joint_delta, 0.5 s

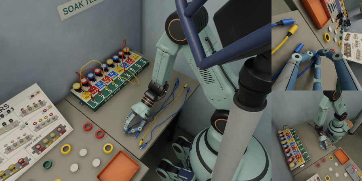R joints -1 24 139 92 57 -114, 304 213 21, 8 84 -54, 88 19 43, 8, tips 0 -12 147, 13 5 146, -8 8 146. Torso joints 169. Base. Camera -1 489 781, 43 -49 -76, -77 -64 -3

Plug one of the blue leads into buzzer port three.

R500493501496500507498t500524486i474488482m523483481 B500500500
